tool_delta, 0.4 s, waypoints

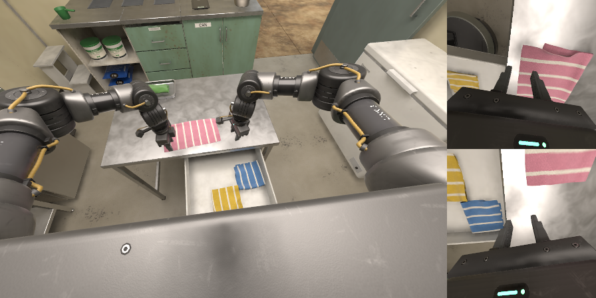R 56 617 435, -8 99 12, -38 -14 91, 39. L -252 639 391, 0 100 0, -13 0 99, 40. Base. Head -7 60. Camera 1535, 0 87 50, 100 0 0

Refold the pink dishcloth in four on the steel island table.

R612540531514507518500 L501496506501500488500 B500500500
